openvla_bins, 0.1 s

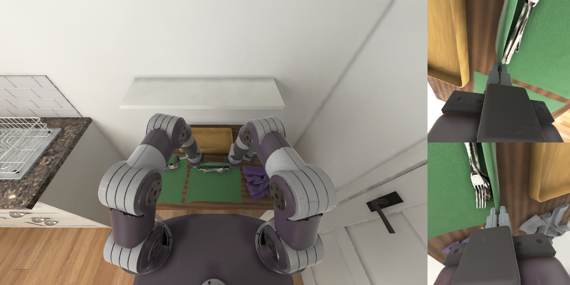R 105 120 892, 0 36 93, 0 -93 36, 8. L -95 118 893, -1 38 92, -1 92 -38, 7. Base. Head 0 52. Camera 839, 0 -61 -79

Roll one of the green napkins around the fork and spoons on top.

128 130 126 131 128 128 16 127 130 126 131 128 128 13 128 128 128 128 128
